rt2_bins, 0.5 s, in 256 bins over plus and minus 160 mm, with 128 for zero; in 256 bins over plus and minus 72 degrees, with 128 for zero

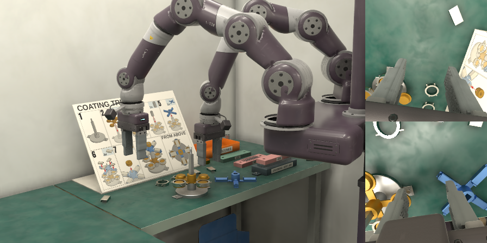R 404 26 79, 3 1 -100, -20 -98 -1, 56. L 510 261 141, 0 0 -100, 98 -21 0, 56. Base. Camera -443 1281 519, 59 -78 -20, -80 -60 -3

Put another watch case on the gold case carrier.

0 197 150 109 127 126 129 103 128 128 128 128 128 128 103 128 128 128
